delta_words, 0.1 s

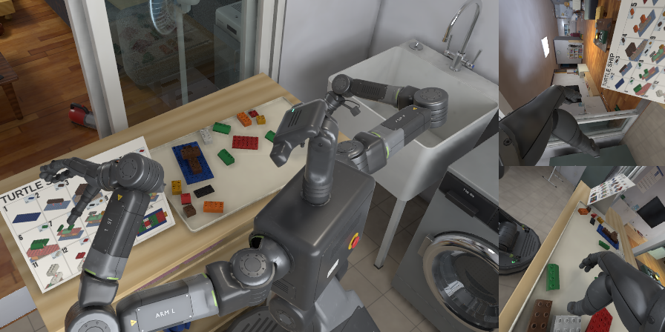R 267 1122 1235, -1 100 1, -90 0 -43, 73, tips 15 3 124, 24 90 125, 6 91 125, -10 40 66, -21 40 59. L -370 788 656, -71 62 -33, 52 15 -84, 96, tips 15 12 123, 21 -106 124, 4 -106 125, -13 -107 122, -28 -104 102. Base. Camera 1201, 3 72 70, 100 -4 0

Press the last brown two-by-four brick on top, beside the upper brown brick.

R right 58 down 13 away 5 tipnear 1 ccw 13t500501500i500500500m500499500r500500500l499500500 L right 0 tipaway 0 B500500500
